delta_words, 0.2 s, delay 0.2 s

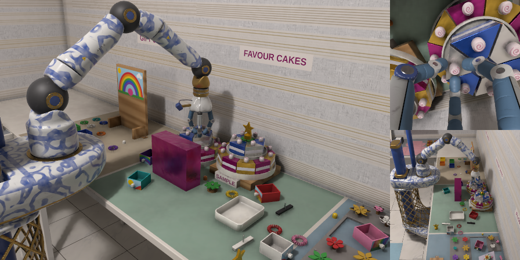R 29 488 1243, 0 100 0, 8 0 100, 24, tips 0 -20 146, 17 10 146, -17 10 146. Base. Camera 1391, 1 36 93, 100 -2 0

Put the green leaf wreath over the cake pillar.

R right 10 up 43 near 52 ccw 14 open 32t500482500i516509501m484509501 B500500500
